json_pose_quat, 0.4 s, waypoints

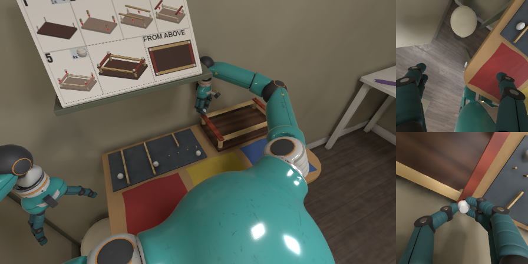R 581 -298 111, 2 3 -100, -36 93 2, 11, tips 0 -14 145, 12 15 146, -12 13 146. L 332 330 184, 0 -1 -100, 34 -94 1, 126, tips 0 75 145, 12 -74 147, -12 -74 147. Base. Camera -74 147 719, 61 -38 -69, -55 -84 -3
{"right": {"position": [0.581, -0.298, 0.111], "rotation": [0.015, -0.182, 0.983, 0.013], "gripper": 0.011, "thumb": [0.000, -0.014, 0.145], "index": [0.012, 0.015, 0.146], "middle": [-0.012, 0.013, 0.146]}, "left": {"position": [0.332, 0.330, 0.184], "rotation": [0.003, 0.985, 0.173, 0.002], "gripper": 0.126, "thumb": [0.000, 0.075, 0.145], "index": [0.012, -0.074, 0.147], "middle": [-0.012, -0.074, 0.147]}, "base": [0.000, 0.000, 0.000]}

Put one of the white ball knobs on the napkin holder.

{"right": {"position": [0.582, -0.297, 0.105], "rotation": [0.011, -0.182, 0.983, 0.020], "gripper": 0.000, "thumb": [0.000, -0.007, 0.142], "index": [0.012, 0.010, 0.145], "middle": [-0.012, 0.008, 0.144]}}
